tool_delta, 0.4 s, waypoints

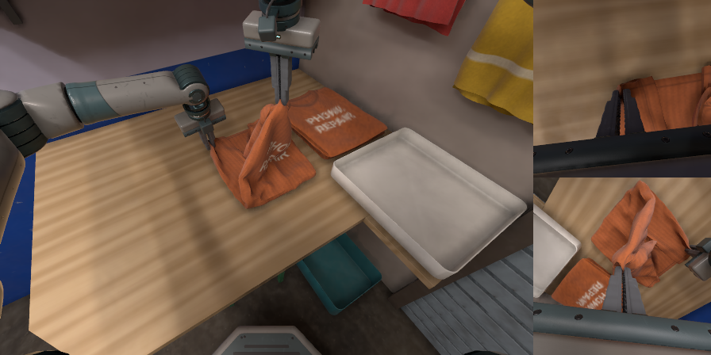R 36 298 489, 7 98 16, -92 0 39, 3. L -189 530 585, -5 96 27, 85 -10 52, 8. Base. Head 0 50. Camera 1348, 0 77 64, 100 0 0

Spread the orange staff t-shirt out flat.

R499497497500500504499 L501501501500500500495 B500500500
